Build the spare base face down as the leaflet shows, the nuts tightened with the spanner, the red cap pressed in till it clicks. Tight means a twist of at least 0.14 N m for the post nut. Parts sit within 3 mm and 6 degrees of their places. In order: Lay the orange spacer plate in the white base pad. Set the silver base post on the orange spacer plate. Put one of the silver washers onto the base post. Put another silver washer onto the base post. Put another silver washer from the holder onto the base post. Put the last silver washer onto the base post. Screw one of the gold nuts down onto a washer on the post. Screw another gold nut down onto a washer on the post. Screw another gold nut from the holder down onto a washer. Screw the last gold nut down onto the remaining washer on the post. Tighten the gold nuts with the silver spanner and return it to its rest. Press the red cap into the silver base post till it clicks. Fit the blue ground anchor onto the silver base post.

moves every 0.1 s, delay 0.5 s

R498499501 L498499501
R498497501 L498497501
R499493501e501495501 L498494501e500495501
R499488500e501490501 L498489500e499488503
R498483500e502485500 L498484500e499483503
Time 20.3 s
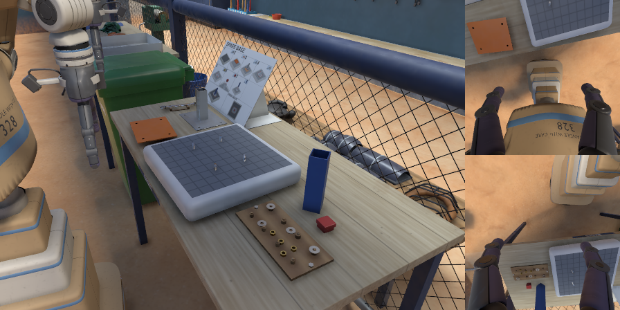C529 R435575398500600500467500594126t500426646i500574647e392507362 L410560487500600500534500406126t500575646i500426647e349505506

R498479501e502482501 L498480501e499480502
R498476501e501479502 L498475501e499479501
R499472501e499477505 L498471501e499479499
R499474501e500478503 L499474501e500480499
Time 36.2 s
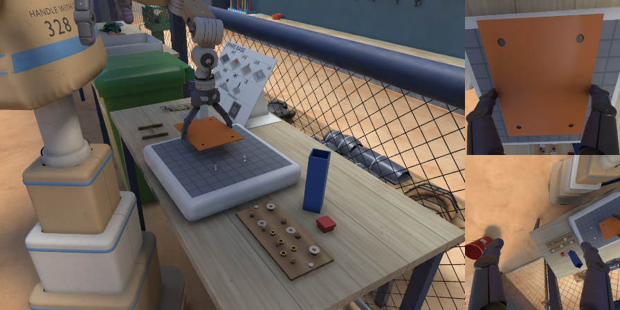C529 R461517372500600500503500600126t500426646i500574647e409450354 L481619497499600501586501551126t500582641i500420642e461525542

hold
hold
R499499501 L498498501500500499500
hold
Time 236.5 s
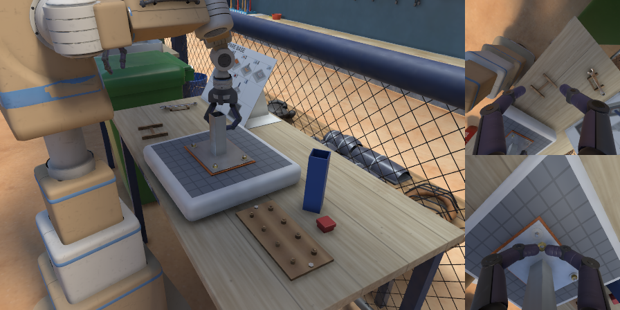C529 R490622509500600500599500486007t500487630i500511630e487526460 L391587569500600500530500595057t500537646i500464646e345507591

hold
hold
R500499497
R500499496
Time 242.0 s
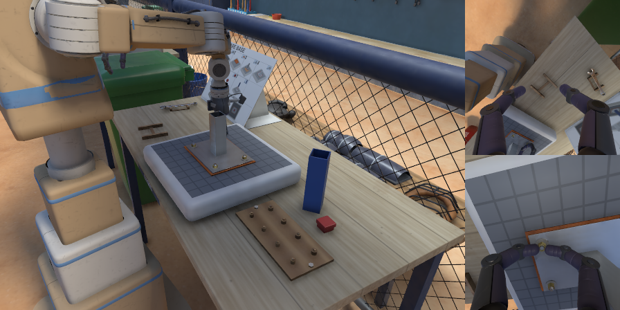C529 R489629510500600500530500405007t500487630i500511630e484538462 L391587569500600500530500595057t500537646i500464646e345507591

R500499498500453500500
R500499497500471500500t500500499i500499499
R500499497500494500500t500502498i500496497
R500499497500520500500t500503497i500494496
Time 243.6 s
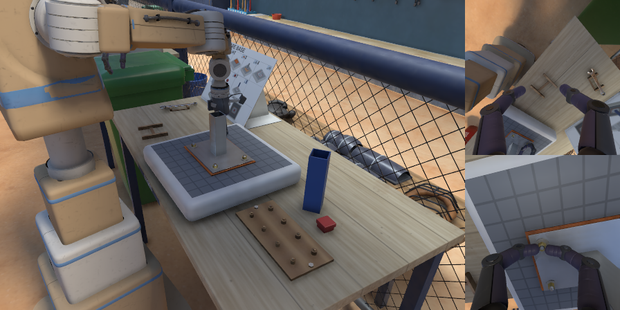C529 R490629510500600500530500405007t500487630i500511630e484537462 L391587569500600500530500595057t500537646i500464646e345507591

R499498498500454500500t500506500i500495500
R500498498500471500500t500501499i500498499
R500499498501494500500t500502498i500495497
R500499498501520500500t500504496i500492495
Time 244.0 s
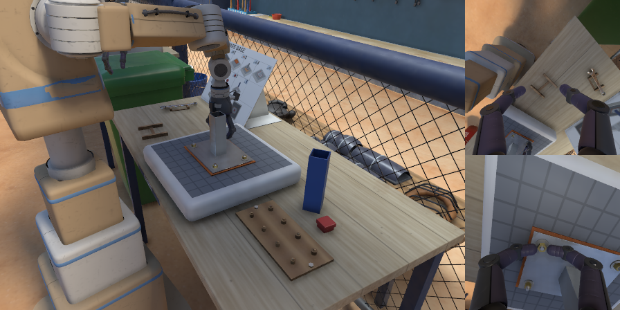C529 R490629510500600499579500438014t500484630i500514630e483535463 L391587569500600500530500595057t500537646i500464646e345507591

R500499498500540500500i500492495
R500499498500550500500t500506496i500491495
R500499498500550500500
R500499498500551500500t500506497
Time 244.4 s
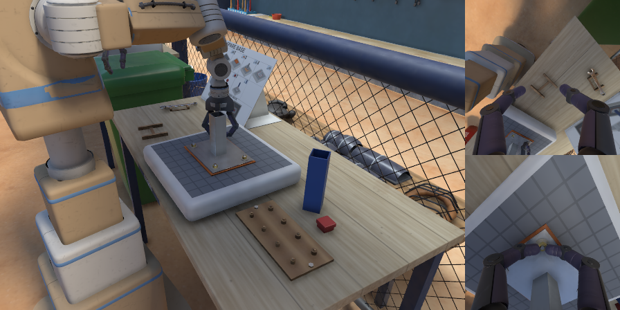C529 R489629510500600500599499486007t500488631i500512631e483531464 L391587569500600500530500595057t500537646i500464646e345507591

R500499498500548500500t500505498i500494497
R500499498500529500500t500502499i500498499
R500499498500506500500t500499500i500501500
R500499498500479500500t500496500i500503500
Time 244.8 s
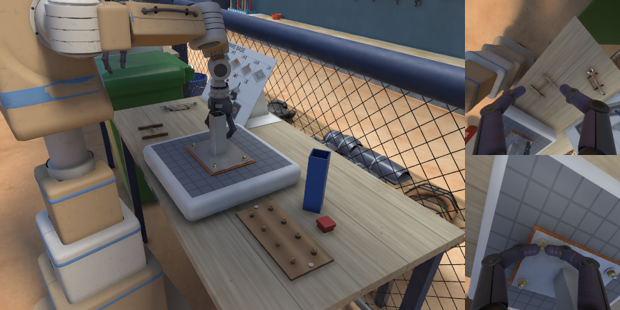C529 R489629510500600500568500427007t500487630i500511631e483535463 L391587569500600500530500595057t500537646i500464646e345507591

R500499498501459500500i500504500
R499498498501450500500i500503500
R499498498500449500500t500506500i500495500
R498498499500450500500i500495500
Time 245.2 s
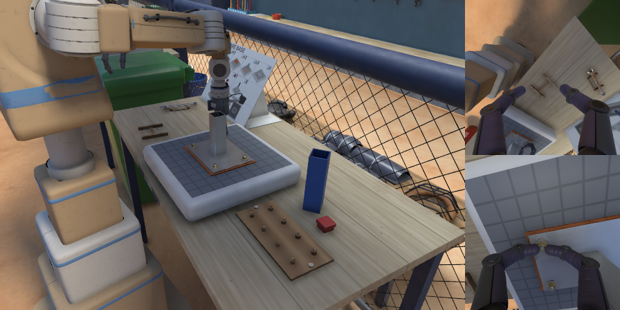C529 R490629510500600499531500405007t500487630i500511631e483537462 L391587569500600500530500595057t500537646i500464646e345507591

R499498499500452500500i500495500
R500499498500471500500t500500499i500498499
R500499497500494500500t500502497i500495496
R500499497500520500500t500504496i500492495
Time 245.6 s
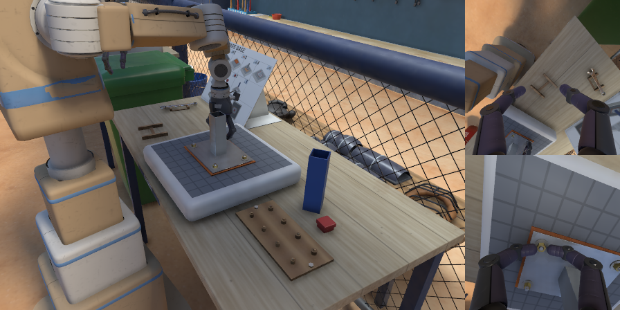C529 R490629510500600500583500445012t500485630i500514631e484533463 L391587569500600500530500595057t500537646i500464646e345507591

R500499498500540500500t500505496i500492495
R499499498501549500500t500506497
R499499498501551500500
R500499498500551500500
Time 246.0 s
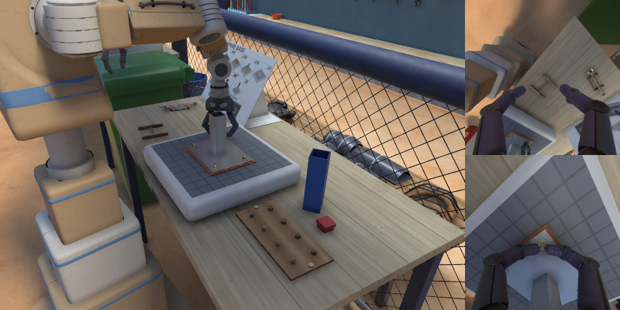C529 R490629510500600500599500485007t500487631i500511631e483531464 L391587569500600500530500595057t500537646i500464646e345507591

R500499498500547500500
R500499498500530500500
R500499498500511500500
hold
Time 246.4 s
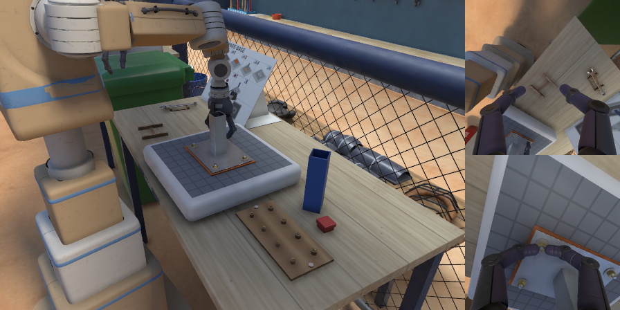C529 R490629510500600500575500433007t500487630i500511631e484534463 L391587569500600500530500595057t500537646i500464646e345507591

hold
R500499498500498500500t500504498i500494497
R500499498500494500500t500501499i500498499
R500499498500477500500t500499500i500501500
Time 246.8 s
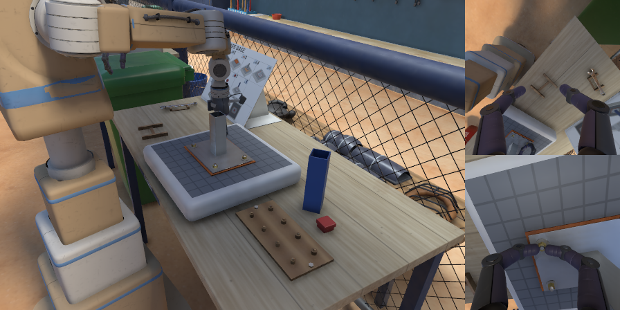C529 R489629510500600500529500404007t500487630i500511631e484537462 L391587569500600500530500595057t500537646i500464646e345507591

R500499498500459500500t500497500i500503500
R499499499500451500500t500497500i500504500
R499498499500451500500t500501500i500495500
R499498498501450500500i500495500
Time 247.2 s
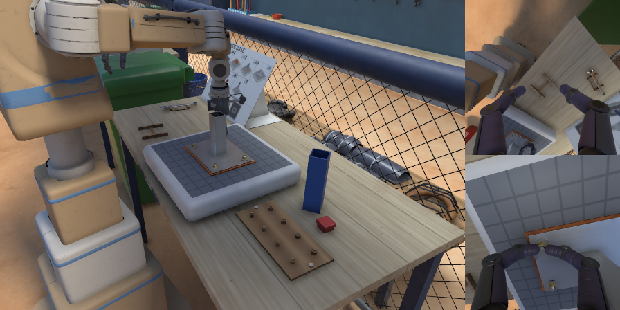C529 R489629510500600500531500405007t500487630i500511631e484537462 L391587569500600500530500595057t500537646i500464646e345507591

R499498498501453500500t500501500
R499499498500471501500t500502499i500498498
R499499498500494500500t500503498i500496497
R499499499500520500500t500504498i500496497
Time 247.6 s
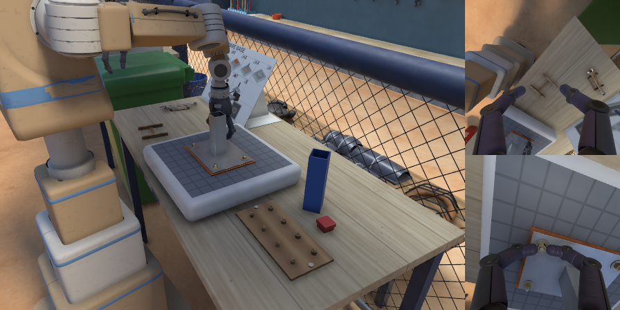C529 R490629511500600499583499445012t500485630i500513631e483533463 L391587569500600500530500595057t500537646i500464646e345507591

R499498499500540500500t500504498i500494497
R500498498500549500500t500505498i500493496
R500499498500551500500i500491495
R500499498500552500500t500506497
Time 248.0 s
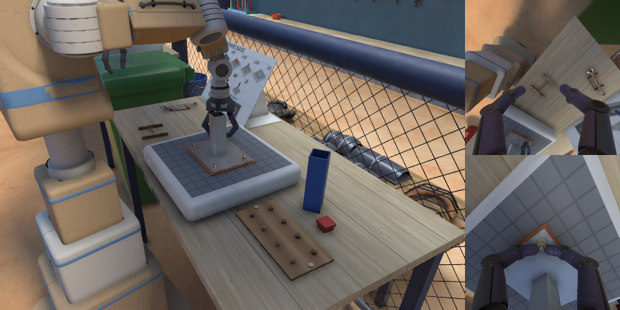C529 R490629510500600500599500485007t500487630i500511631e483531464 L391587569500600500530500595057t500537646i500464646e345507591

R500499498500547500500t500504497i500493496
R500499498500528500500t500501499i500497499
R500499498500505499500t500499500i500501500
R500499499500480499500t500496500i500503500
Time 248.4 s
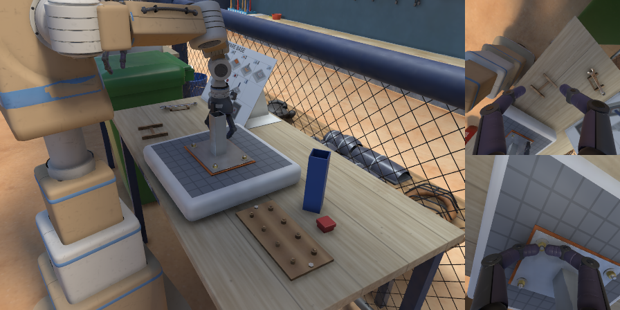C529 R490629510500600500575500434007t500487630i500511631e483533463 L391587569500600500530500595057t500537646i500464646e345507591

R499499499500460500500i500504500
R499498498500451500500t500498500
R500498497500449500500t500506500i500495500
R500498498500450501500
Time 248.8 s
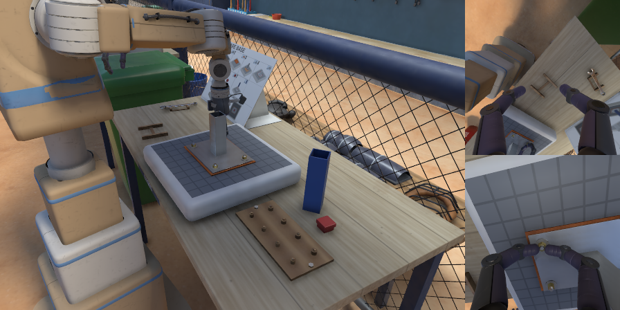C529 R490629510500600500530500405007t500487630i500511631e484537462 L391587569500600500530500595057t500537646i500464646e345507591

R499499498500454501500t500506500e497496503
R500499498501472500500t500501498i500498498
R500499498501495500500t500502497i500495496
R500499498500520500500t500503497i500494496
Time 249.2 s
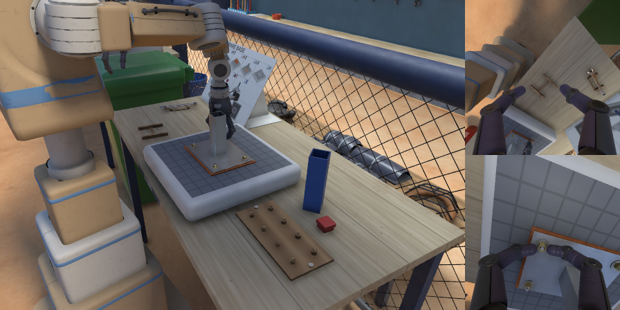C529 R490629510500600500578499438014t500484630i500514631e483534463 L391587569500600500530500595057t500537646i500464646e345507591

R499499498500540500500t500505497i500494496
R499499498500548500500i500493496
R499499498500551500500i500492496
R500499498500551500500t500506497
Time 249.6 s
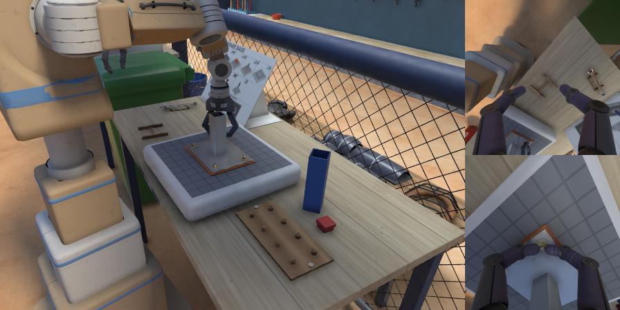C529 R490629511500600500599500486007t500487631i500511631e483531463 L391587569500600500530500595057t500537646i500464646e345507591

R500499498500547500500t500504498i500493497
R500499498500529500500t500501499i500498499
R500499498500506500500t500499500i500501500
R500499498500480500500t500496500i500503500
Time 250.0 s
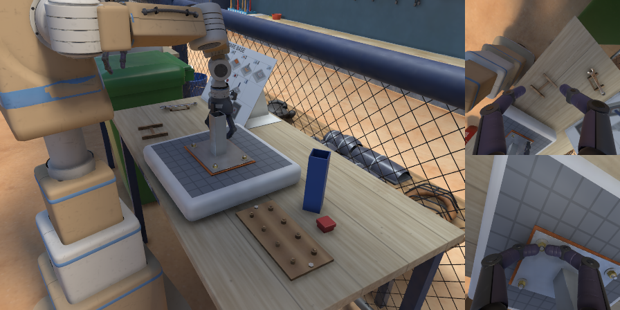C529 R490629510500600500574500433007t500487630i500511631e484534463 L391587569500600500530500595057t500537646i500464646e345507591

R499498499500460500500i500504500
R499498498500451500500t500498500i500504500
R499498498501449500500t500507500i500495500
R499499498501449500500t500507500i500495500
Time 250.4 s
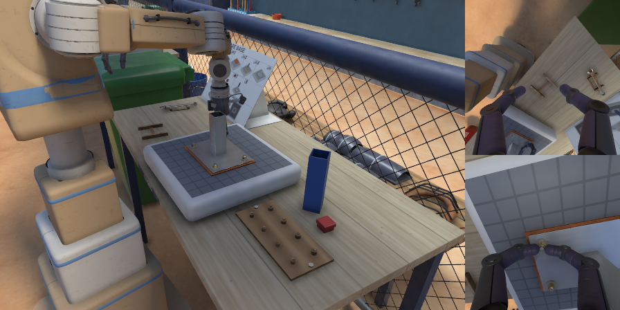C529 R490630510500600500530500405007t500487630i500511631e484537462 L391587569500600500530500595057t500537646i500464646e345507591

R500499498500452500500i500495500
R500499498500472500500t500501498i500498498
R500499497500494500500t500502497i500495496
R500499497500520500500t500503497i500494496
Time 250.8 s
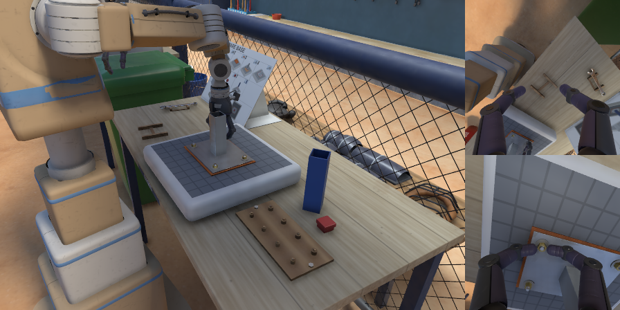C529 R490630510500600499578500437014t500484630i500514631e483535463 L391587569500600500530500595057t500537646i500464646e345507591

R500499498500540500500t500504498i500494497
R500499498500550500500t500505497i500493496
R500499498500551500500t500506497
R500499498500550500500i500492496
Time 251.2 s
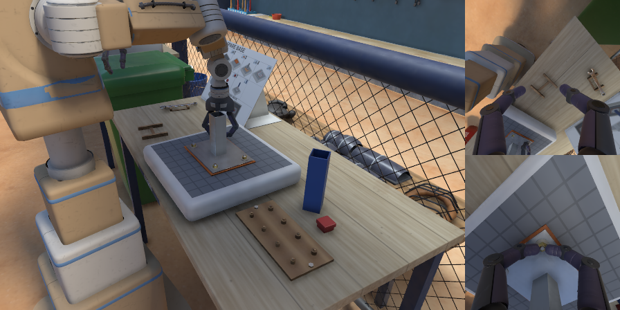C529 R489629511500600500599500486007t500488631i500511631e483531464 L391587569500600500530500595057t500537646i500464646e345507591

R500499498500547500500t500505498i500494497
R500499498500529499500t500501499i500498499
R500499498500506499500t500499500i500501500
R500499498500479500500t500496500i500503500
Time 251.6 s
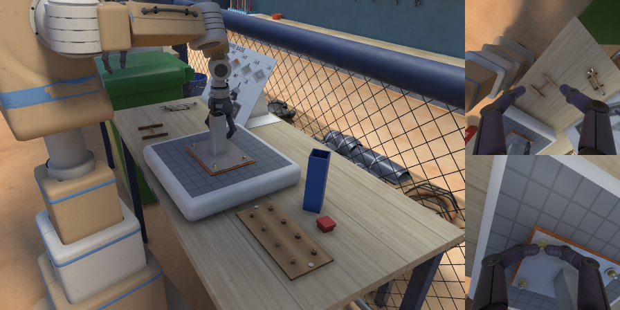C529 R490630510500600500574500433007t500487630i500511631e483534463 L391587569500600500530500595057t500537646i500464646e345507591

R499499498500459500500i500504500
R499498499500451500500
R499498499500451500500t500507500i500495500
R499498498500451501500t500507500i500495500
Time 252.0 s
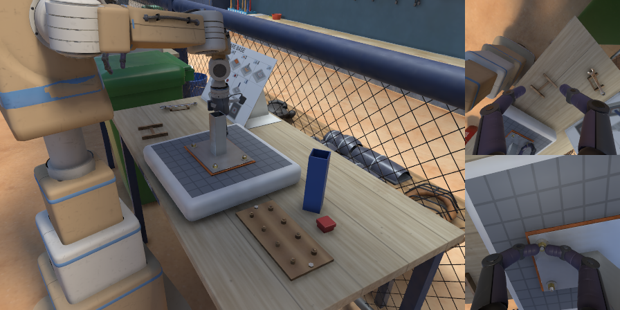C529 R490630510500600500531500405007t500487630i500511631e484537462 L391587569500600500530500595057t500537646i500464646e345507591

R499498498500453501500i500495500
R500499497501471500500t500501498i500498498
R500499497501494500500t500502497i500495497
R500499498500520500500t500504496i500492495
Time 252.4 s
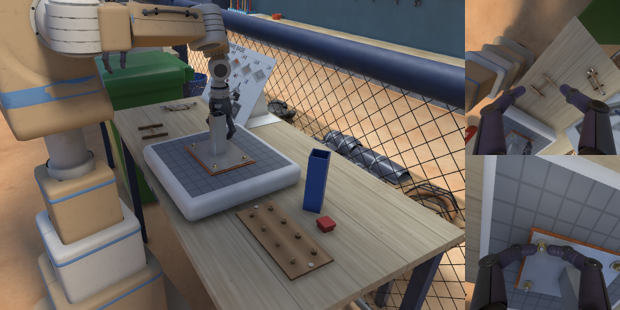C529 R490630510501600499583499445012t500485631i500514631e483534463 L391587569500600500530500595057t500537646i500464646e345507591

R500499499500540500500t500505496
R500499499500548500500t500506496i500492495
R500499499500552500500
R500499499500552500500t500506497
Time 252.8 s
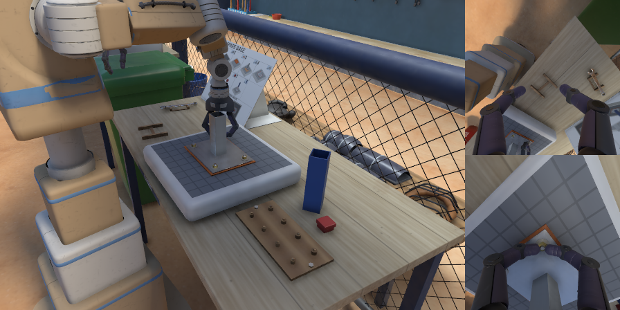C529 R489629510500600500599500486007t500488631i500511631e483531464 L391587569500600500530500595057t500537646i500464646e345507591

R500499499500549500500t500505498i500494497
R500499498500530499500t500501499i500498499
R501499498500506499500t500498500i500501500
R501499498500480500500t500496500i500503500
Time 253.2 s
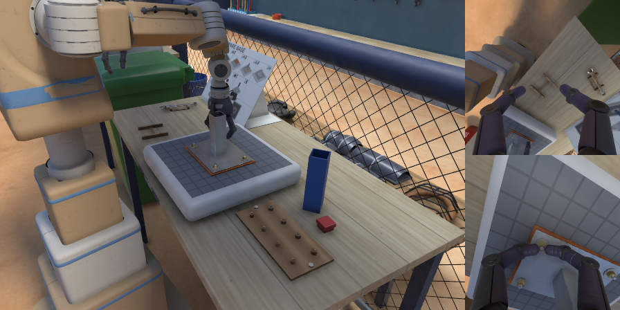C529 R489630510500600500576500435007t500487630i500511631e483534463 L391587569500600500530500595057t500537646i500464646e345507591

R499498498500460500500
R499498498501452500500t500498500i500503500
R499498498501449501500t500506500i500495500
R499498498500450501500i500495500
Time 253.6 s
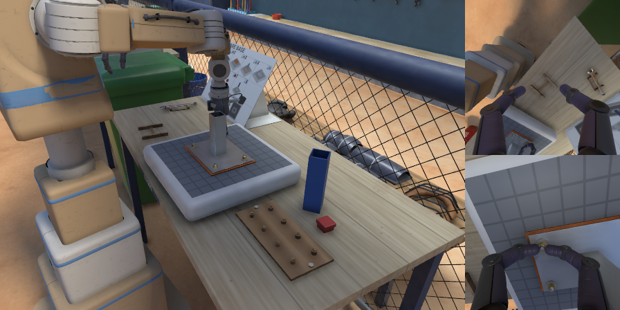C529 R489630510500600500530500405007t500487630i500511631e483537462 L391587569500600500530500595057t500537646i500464646e345507591

R499499498500454500500t500506500i500495500
R500499498500472500500t500501499i500498499
R500499498500495500500t500502497i500495496e498504501
R500499498500520500500t500503497i500494496
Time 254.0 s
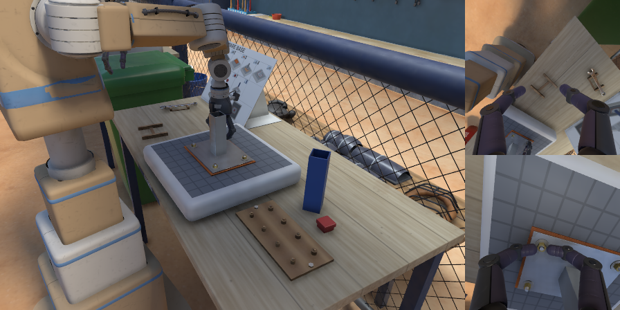C529 R490630510500600500579500438013t500484630i500514631e484534463 L391587569500600500530500595057t500537646i500464646e345507591

R500499498500540500500t500505497i500493496
R500499498500550500500i500493496
R500499498500551499500t500506497i500492496
R500499498500551499500i500491495
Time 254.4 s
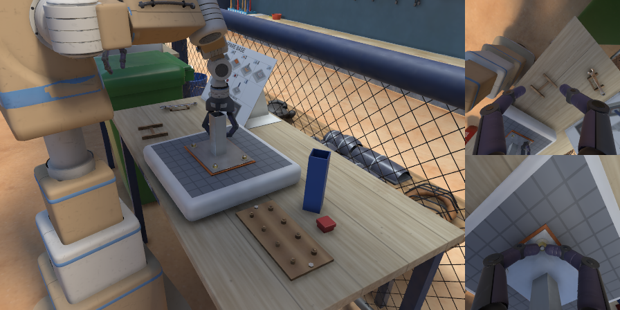C529 R490630510500600500599500485007t500487631i500511631e483531464 L391587569500600500530500595057t500537646i500464646e345507591

R500499498500548500500
R500499498500530500500
hold
hold
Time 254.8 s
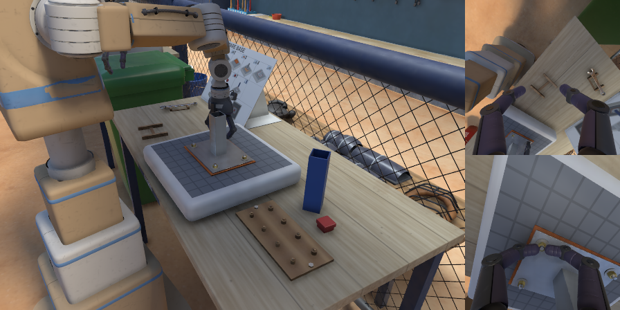C529 R490630510500600500575500434007t500487630i500511631e483534463 L391587569500600500530500595057t500537646i500464646e345507591

hold
Rt500503498i500495497
R500498498501495500500t500501500i500499500
R500498498501477500500t500498500i500502500
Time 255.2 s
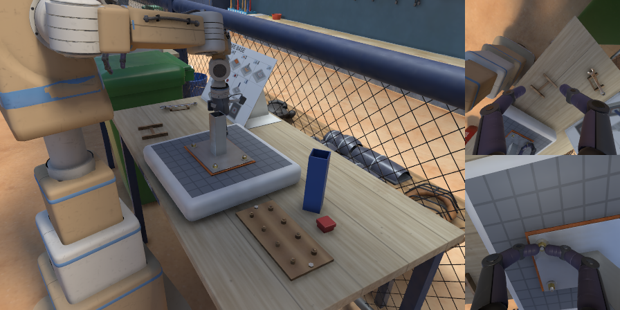C529 R489630510500600499528500404007t500487630i500511631e483538462 L391587569500600500530500595057t500537646i500464646e345507591

R500499499500459500500t500496500i500504500
R499499498500452500500
R499498498500449500500t500506499i500495499
R499498498500449500500i500495500
R500498498500452500500i500495500
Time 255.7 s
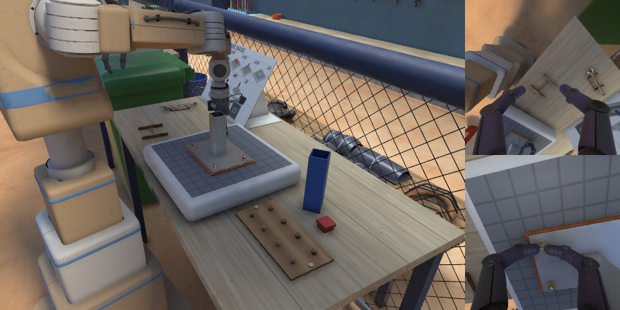C529 R490630510500600500542500409008t500487631i500511631e484537462 L391587569500600500530500595057t500537646i500464646e345507591

R500499497500471500500t500501498i500498498
R500499498500494500500t500502497i500495496
R500499498500520500500t500505496i500492494
R500499498501540500500
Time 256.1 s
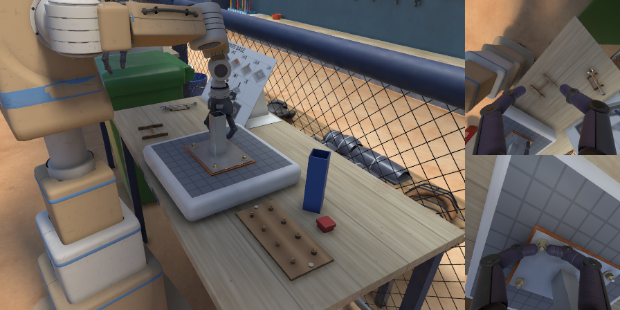C529 R490630510500600500588500453009t500487631i500512631e484534463 L391587569500600500530500595057t500537646i500464646e345507591

R500498498501549500500t500506497
R500498498500551500500
R500499498500551500500
R500499498500548500500t500505498i500494497
